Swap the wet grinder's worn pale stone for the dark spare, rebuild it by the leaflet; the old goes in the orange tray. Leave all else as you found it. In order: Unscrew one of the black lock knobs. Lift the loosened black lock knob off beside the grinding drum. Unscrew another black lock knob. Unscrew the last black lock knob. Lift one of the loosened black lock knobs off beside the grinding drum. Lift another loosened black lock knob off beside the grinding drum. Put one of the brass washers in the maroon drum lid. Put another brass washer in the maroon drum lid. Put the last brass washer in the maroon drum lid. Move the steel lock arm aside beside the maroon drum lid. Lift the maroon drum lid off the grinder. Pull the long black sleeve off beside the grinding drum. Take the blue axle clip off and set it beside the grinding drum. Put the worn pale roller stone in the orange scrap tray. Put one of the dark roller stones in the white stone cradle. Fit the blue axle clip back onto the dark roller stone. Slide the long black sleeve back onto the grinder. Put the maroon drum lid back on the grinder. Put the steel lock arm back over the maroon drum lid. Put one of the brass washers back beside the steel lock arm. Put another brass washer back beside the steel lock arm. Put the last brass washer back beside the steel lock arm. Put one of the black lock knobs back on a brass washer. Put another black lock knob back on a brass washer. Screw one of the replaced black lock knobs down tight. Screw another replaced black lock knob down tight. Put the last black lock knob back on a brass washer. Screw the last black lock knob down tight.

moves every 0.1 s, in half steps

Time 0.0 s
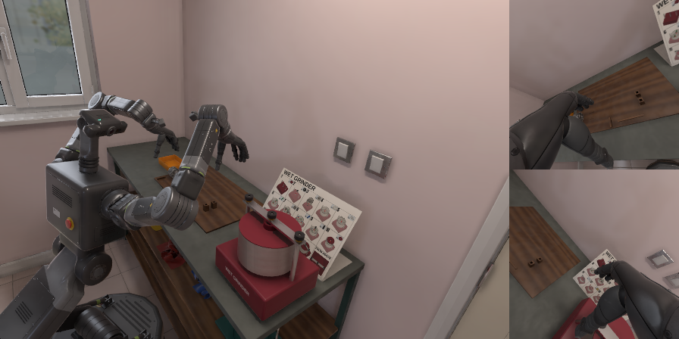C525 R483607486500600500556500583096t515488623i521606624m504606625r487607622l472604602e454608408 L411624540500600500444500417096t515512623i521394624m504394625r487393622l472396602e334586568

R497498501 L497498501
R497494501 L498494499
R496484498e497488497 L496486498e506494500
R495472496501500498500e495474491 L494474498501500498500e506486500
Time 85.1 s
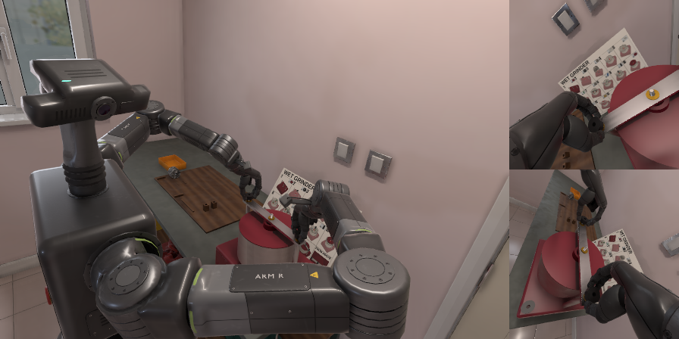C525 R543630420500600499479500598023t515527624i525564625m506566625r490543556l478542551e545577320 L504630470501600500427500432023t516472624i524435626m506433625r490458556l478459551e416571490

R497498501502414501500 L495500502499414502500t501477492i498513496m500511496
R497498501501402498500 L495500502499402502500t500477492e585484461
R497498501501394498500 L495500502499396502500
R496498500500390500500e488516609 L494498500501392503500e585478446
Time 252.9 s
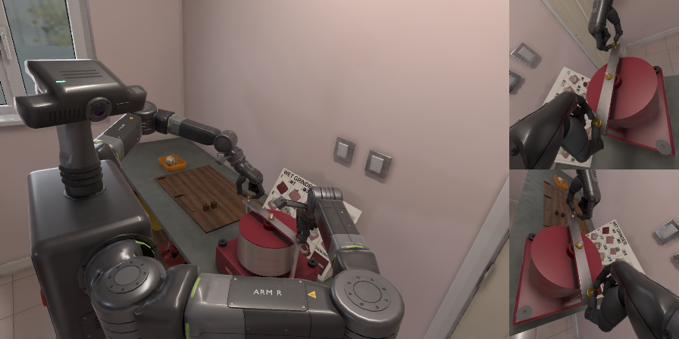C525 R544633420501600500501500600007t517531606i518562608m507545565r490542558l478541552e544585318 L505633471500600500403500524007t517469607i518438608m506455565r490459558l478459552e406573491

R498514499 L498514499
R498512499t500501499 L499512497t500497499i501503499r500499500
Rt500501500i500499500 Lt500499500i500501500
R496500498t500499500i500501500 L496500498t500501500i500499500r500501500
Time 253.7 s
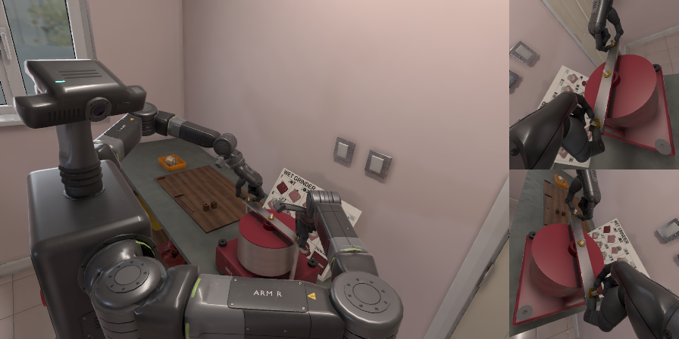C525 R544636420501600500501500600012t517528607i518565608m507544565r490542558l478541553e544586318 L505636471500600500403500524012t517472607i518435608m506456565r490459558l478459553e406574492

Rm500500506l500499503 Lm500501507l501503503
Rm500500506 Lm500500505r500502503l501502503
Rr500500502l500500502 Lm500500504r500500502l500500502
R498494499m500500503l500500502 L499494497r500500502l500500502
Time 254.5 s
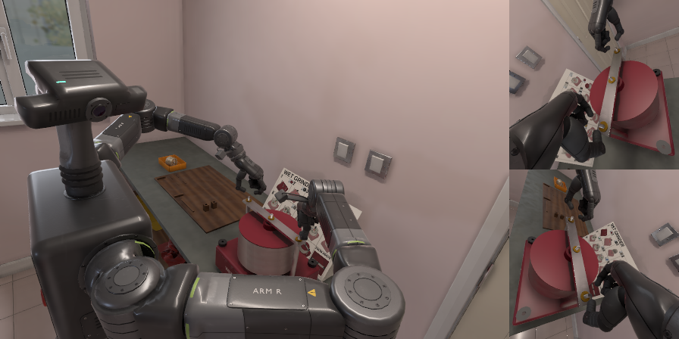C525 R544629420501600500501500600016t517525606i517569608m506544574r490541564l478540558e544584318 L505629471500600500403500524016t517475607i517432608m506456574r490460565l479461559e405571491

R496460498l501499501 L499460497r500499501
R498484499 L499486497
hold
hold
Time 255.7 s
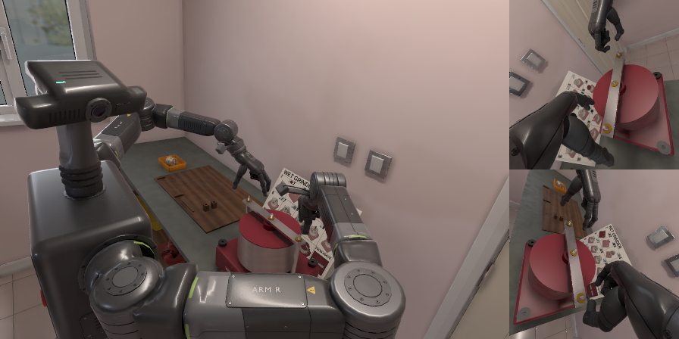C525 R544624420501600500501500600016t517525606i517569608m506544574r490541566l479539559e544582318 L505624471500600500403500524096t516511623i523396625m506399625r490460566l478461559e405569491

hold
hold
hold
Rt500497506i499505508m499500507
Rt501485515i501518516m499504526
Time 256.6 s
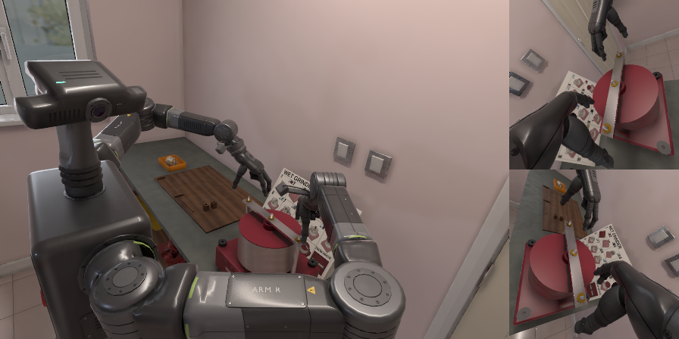C525 R544624420501600500501500600093t517490624i522604625m504593626r490541566l479539559e544582318 L505624471500600500403500524096t515512623i523394624m506394626r490460566l478461559e405569491

Rt498495499m502518500
Rm502509499
hold
R500498500500498500500t499507501i500497501m500498500 L495498496500496500500t500493501i500506501m500502499
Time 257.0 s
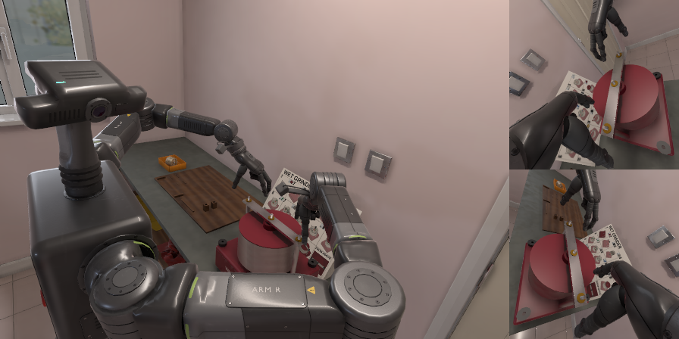C525 R544624420501600500501500600096t516488623i524604625m506606625r490541566l479539559e544582318 L505624471500600500403500523096t515512623i523394624m506394626r490460566l478461559e405569491

R516498513500486500500t499513502i500491501m500491500 L484498487500472500500t500487501i500512501m500508499e486468492
R532498528500476500500t499516501i500488500m500488500 L470498477500448500500t500484501i500515501m500512500e478446485
R545498538500466500500t500512500i500490500m500489500 L465496470500438500500t500487500i500512500m500513500e481460488
R555498546500458500500t500509500i500492499m500488500 L465498470500434500500t499487500i500512500m500513501e493492497
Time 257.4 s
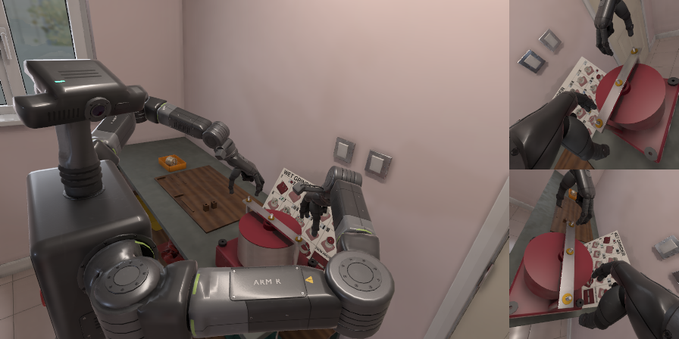C525 R552624427500600500480500598072t515505625i524592626m506593625r490541566l479539559e544584327 L499624466500600500401500486071t515495624i523411625m506407625r490460566l478461559e401562488

R559504550500456500500t500511500i500489500m500488500 L466498471500432500500t500486500i500512500m500512500e507510503
R553530545500460500500t500507500i500489500m500488500 L461500469500424500500t500492500i500511500m500512500e526496495
R545558538501466498500i500489500m500489500 L456498465500416500500t500495500i500505500m500510500e544472483
R525584519501480498500t500503500i500495500m500495500 L458500461500414500500t500497500i500503500m500505500e561460473
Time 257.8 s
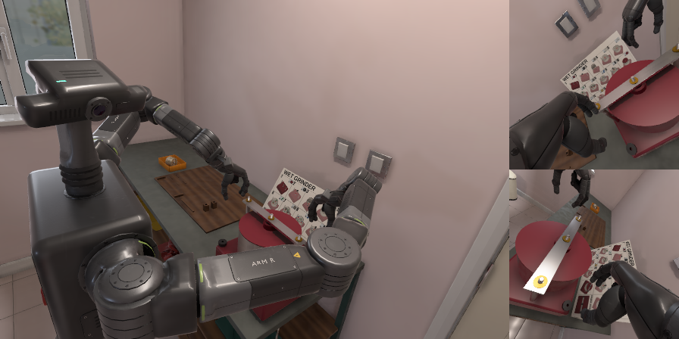C525 R563633437500600499454500589051t515513625i524578626m506579626r490541566l479539559e540590348 L490624459501600499426500433048t515485624i523422625m506421625r490460566l478461559e405560487

R508596501i500496500m500496500 L461508463502420501500t499500500m501500500e573466469
R503604493t500503500i500499500 L469528470501442503500t500495500i500504500m500501500r500500499l500499499e566486475
R502602494t500500499i500499500 L480554479499466502500t500501500i500501500m500501500r500500501l500500501
R500584500501500498500t500505499i500497499m500497499r500500499l500500499 L490580492499486502500t501496500i500502500m500504500r500500499l501500500
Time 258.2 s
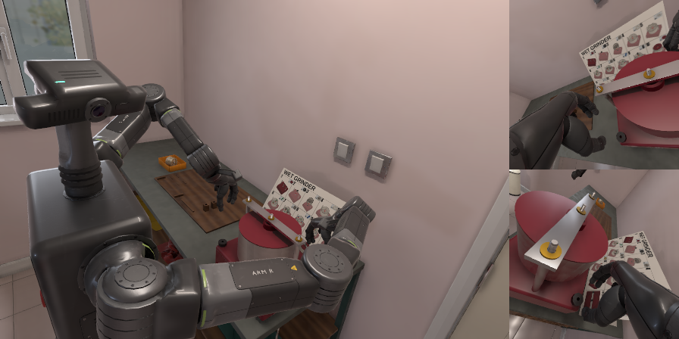C525 R564653436500600500453500588046t515515624i524576626m506576626r490541566l479539559e539601351 L485631454501600500454501411043t515482624i523425625m506422625r490460565l478461559e418557483

R497566501t500501500i500499500m500499500r499500500l500500501 L494598500t500501500i500499500m500501500r500500501l501500501
R497534501t500502500i500501500m500501500 L496604500e544556503
R498510499i500502500r500500501l500500501 L496604498e543556500
Ri500501500m500501500 L497586497500500500500
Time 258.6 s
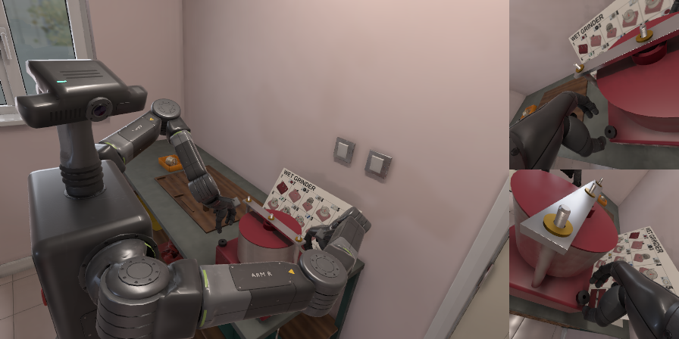C525 R564663437500600500453501588044t515518624i524576625m506577625r490540566l479539560e538606352 L485656454500600500456500410044t515483624i523424625m506423625r490460566l479461560e427568484

L497564497
L499536497
hold
L498498499
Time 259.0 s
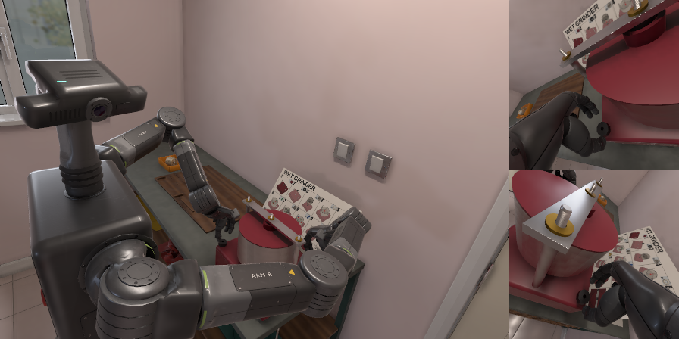C525 R564663436501600500453500588044t515518624i524577625m506577625r490541566l479539560e538606351 L485663454500600500456500410044t515483624i523424625m506423625r490460566l479461560e431575485

hold
hold
hold
R497512501 L497514501
R497528503 L495528502
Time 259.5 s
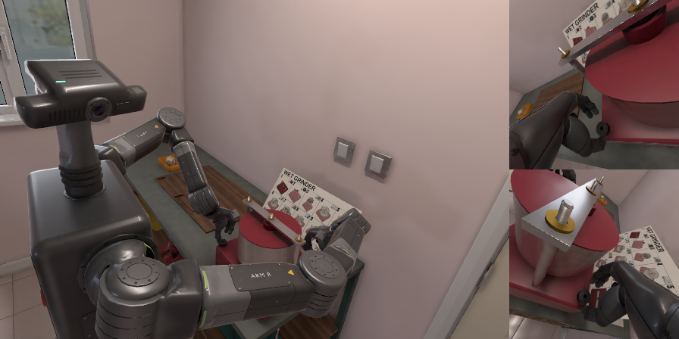C525 R564665437500600500453500588044t515518624i524577625m506577625r490541566l479539560e538607352 L484665454500600500456500410044t515483624i523424625m506423625r490460566l479461560e431576485

R497534503 L492534503e503534503
R497530501502500501500 L495530502e497542507
R496526498 L496526500e498536506
R496518498500500500500 L496520498
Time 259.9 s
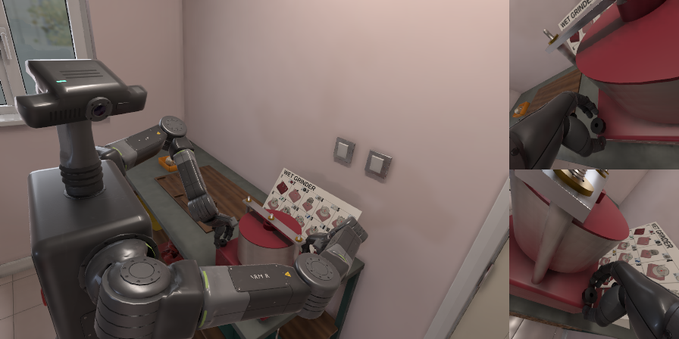C525 R563671437500600500453500588044t515518624i524577625m506577625r490541566l479539560e536610354 L484671455500600500456500410044t515483624i523424625m506423625r490460566l479461560e431583486

R496508498 L498510499
R499502497
hold
Rt500502500i500497500m500497500 Lt500497500i500503500m500503500
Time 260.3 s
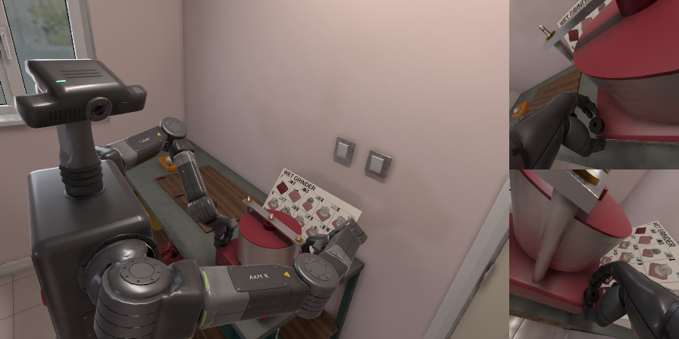C525 R563673437500600500453500588044t515518624i524576625m506576625r490541566l479539560e536611354 L484672455500600500456500410044t515483624i523424625m506423625r490460566l479461560e431584486

Rt500504500i500495500m500495500 Lt500495500i500505500m500505500
Rm500495500 Li500505500m500505500
Rt500504500i500495500m500495500 Lt500496500i500505500m500505500
Rt500503500i500495500m500495500 Lt500496500i500505500m500505500
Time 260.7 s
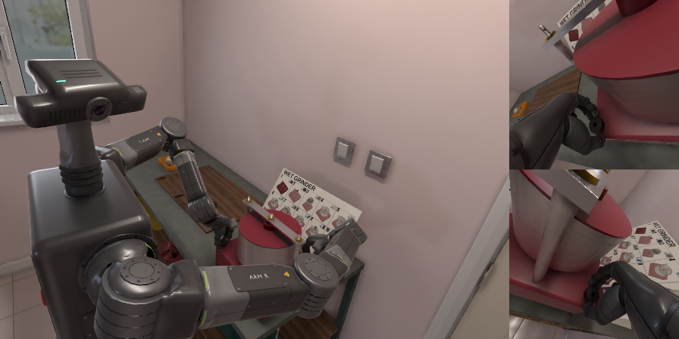C525 R563673437500600500453500588033t515522624i524570625m506570625r490541566l479539560e536611354 L484672455500600500456500410033t515478624i523430626m506430625r490460566l479461560e431584486

Rt500503500i500495500m500495500 Lt500496500i500505500m500505500
Rt500503500i500495500m500495500 Lt500496500i500505500m500505500
Rt500503500i500495500m500495500 Lt500495500i500506500m500505500
Rt500499500i500495500m500498500 Lt500499500i500501500m500501500
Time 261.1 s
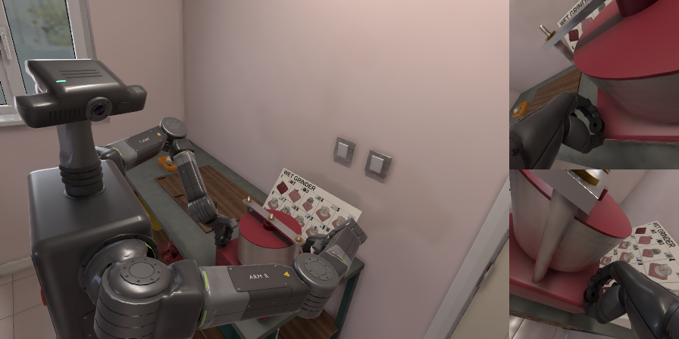C525 R563672437500600500453500588027t515523624i524565626m506565626r490541566l479539560e536611355 L484672455500600500456500410026t515476625i524435626m506434626r490460566l479461560e431584486

Rt500504499i500498499m500498499l500500499 Lt501490497i500504498m500503498r500500499l500500499
Rt501514497i499496498m500495497r500500497l500500498 Lt502481495i499508497m500507497r500500497l500500497
Rt502523494i499493497m500491496l501500497 Lt502476492i498511496m500510495
Rt502523493i498490497m500490496 Lt502478493m500511496r500500497
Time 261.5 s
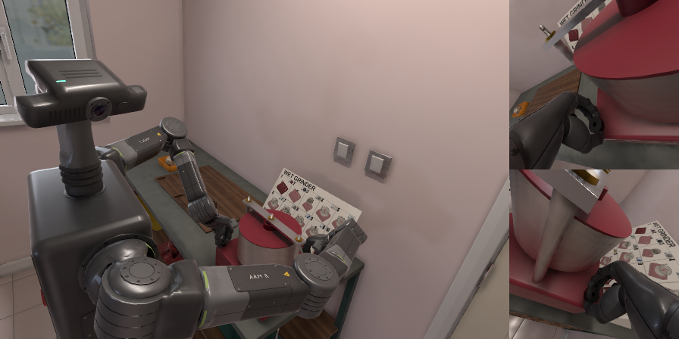C525 R563672437500600500453500588024t515526624i524565625m506565625r490540564l479539558e536611354 L484672455500600500456500410024t515473624i524435625m506434625r490460564l479461557e431584486

Ri498489497m500489496r500500497l501501497 Li498512497r500500497l501499498
Rt502521494 Ll501499498
Rr500500497l500500498 Lr500500497l501499498
Rr500500497l500500498 Lr500500497l500500498
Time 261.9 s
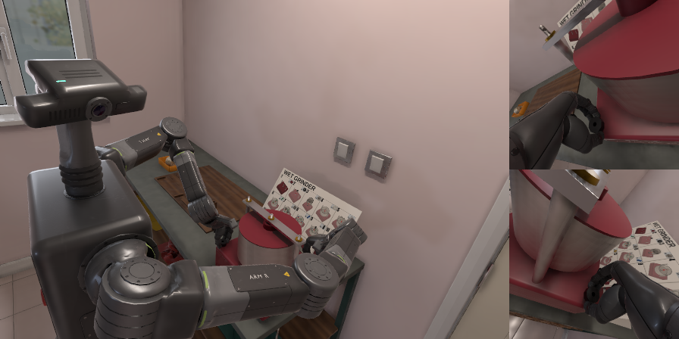C525 R563672437500600500453500588024t516526624i523564625m507565625r490540561l479540555e536611354 L484672455500600500456500410024t515473624i524435626m507434625r490460560l479460555e431584486

R499494497 L499496497
R498482499r500501497l500501498 L499480497r500499497l500500498
R498464499 L498460499
R497440497m499489496r499501498l500501498e513466490 L498432499
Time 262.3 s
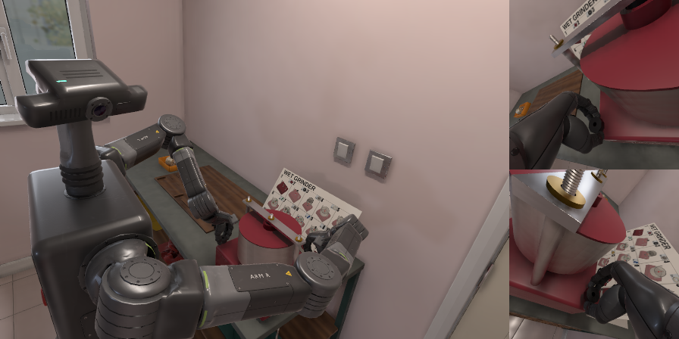C525 R563667437500600500453500588024t516526624i523564625m507565625r491541558l479541553e536610354 L484667455500600500456500410024t515473624i524435626m507434625r490459557l479460552e430582486

R497420497e514452486 L496410498r499499499l500499499
R496406498 L497398497
R497402497r500501499l500501499 L499394497e469436496
R498398499 L500390500r500499499l500499499e466434493
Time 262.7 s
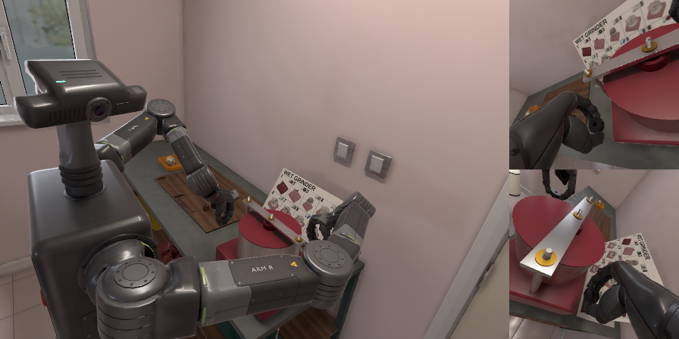C525 R563647437500600500453500588024t516526624i523565625m506565625r490542557l478542551e539599351 L484644455500600500456500410024t515473624i524435626m507434625r490458557l478459552e423569486

R498396499 L500390500e465440490
R496402498 L503402503500498500500e470452490
R494406493500496500500 L511416509500492500500e484460487
R486426488500480500500 L525442517500462500500
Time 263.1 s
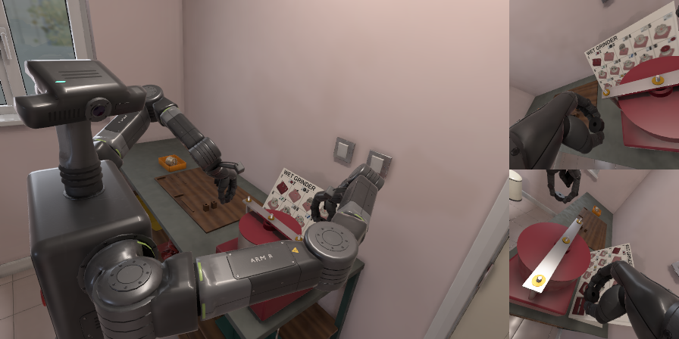C525 R563629437500600500452500588024t516526624i523565625m506565625r490542556l478542551e540588351 L485626456500600500458500409024t515473624i524435626m507434625r490458556l478458551e417558484

R476454479500460500500 L539472527500430500500
R467478469500440500500 L549490533500414500500e583494461
R459492462499426502500 L555498535499412502500e584484448
R452496459499420502500 L554498537502412501500e583484441
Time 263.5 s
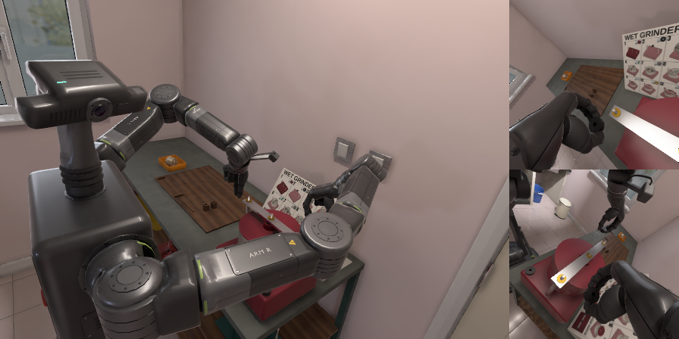C525 R555622430500600500416500554024t516526624i523565625m506565625r490542556l478542551e538586355 L497623464500600499525499403024t515473624i524435626m507434625r490458556l478458551e433555475

R448496457500418500500 L549496538503416499500e577494443
R448498457498418499500 L536508528501438498500e559512461
R449502460498422499500 L523518518501460498500
R462512471498442499500t501521494r500501499 L509516510500482500500
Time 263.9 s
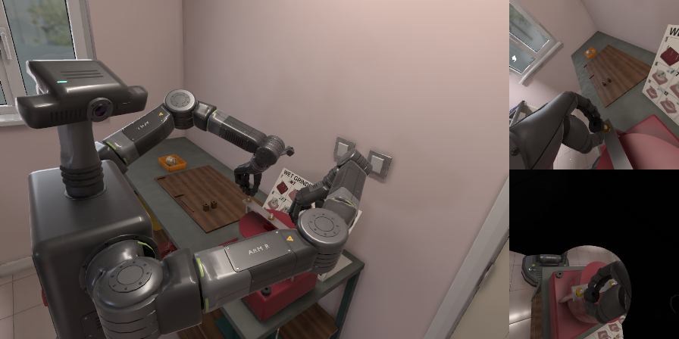C525 R545623421501600501400501499024t516526624i523564625m506565625r490542556l478542551e536586358 L504625470500600500562500422024t515473624i524435626m507434625r490458556l478458551e446556467

R475522481499464502500
R487516490499484502500
hold
hold
R498500499
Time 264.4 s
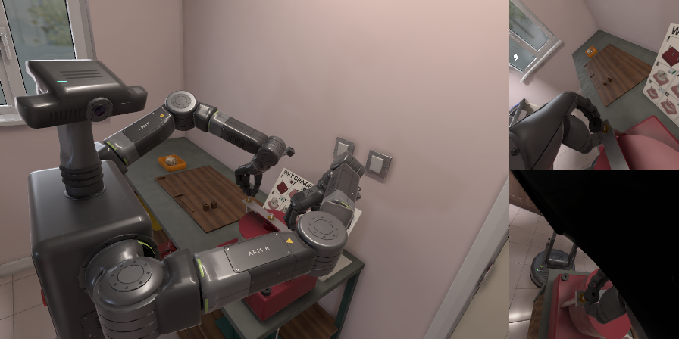C525 R543625420500600500401500488024t515526624i523564625m506565625r490543556l478542551e536588358 L504626470500600500562500422024t515473624i524435626m507434625r490458556l478458551e446557467

hold
R497504497498498499500 L498502499
R495510496 L498506499
R495508496 L498506499
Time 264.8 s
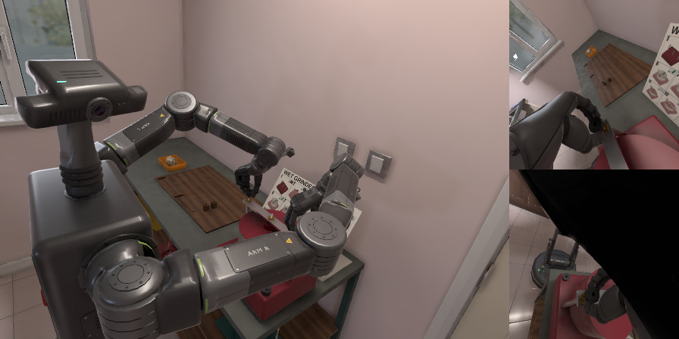C525 R543627420500600500401500487024t515526624i523564625m506565625r490543556l478542551e536588359 L504626470500600500562500422024t515473624i524435626m507434625r490458556l478458551e447558467

R499502497 L498502499
R498498499 L497500501
R496498500
R494500500 L496498500
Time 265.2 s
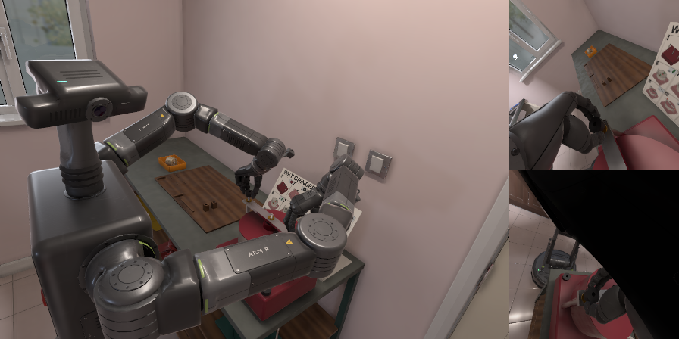C525 R543627420500600499401500487024t515526624i523564625m506565625r490543556l478542551e536589359 L504627470500600500562500422024t515473624i524435626m507434625r490458556l478458551e447558467

L494498498
R497498497 L495498496
R498498495 L498500495
L502500496
